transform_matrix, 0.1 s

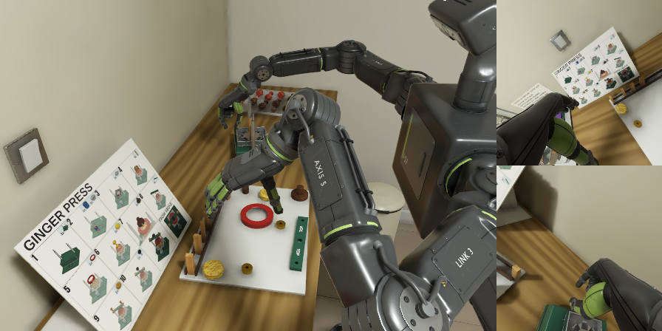R 573 -420 163, -2 1 -100, 100 -1 -2, 11, tips 15 29 125, 15 66 126, 7 43 75, -10 40 66, -21 39 60. L 450 195 307, 0 0 -100, -100 0 0, 96, tips 15 12 123, 21 -106 124, 4 -106 125, -13 -107 122, -28 -104 102. Base. Camera 385 726 736, 9 -84 -54, -99 -11 -1
right matrix: 0.007 1.000 -0.016 0.573 1.000 -0.007 0.008 -0.420 0.008 -0.016 -1.000 0.163; gripper: 0.011; thumb: 0.015 0.029 0.125; index: 0.015 0.066 0.126; middle: 0.007 0.043 0.075; ring: -0.010 0.040 0.066; little: -0.021 0.039 0.060
left matrix: 0.002 -1.000 -0.004 0.450 -1.000 -0.002 0.000 0.195 0.000 0.004 -1.000 0.307; gripper: 0.096; thumb: 0.015 0.012 0.123; index: 0.021 -0.106 0.124; middle: 0.004 -0.106 0.125; ring: -0.013 -0.107 0.122; little: -0.028 -0.104 0.102
base: 0.000 0.000 0.000

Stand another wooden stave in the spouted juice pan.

right matrix: 0.112 0.994 -0.009 0.583 0.994 -0.112 0.007 -0.367 0.006 -0.009 -1.000 0.147; thumb: 0.015 0.028 0.125; index: 0.016 0.066 0.126; middle: 0.007 0.044 0.075; ring: -0.010 0.040 0.067
left matrix: 0.001 -1.000 -0.003 0.449 -1.000 -0.001 0.000 0.195 0.000 0.003 -1.000 0.307
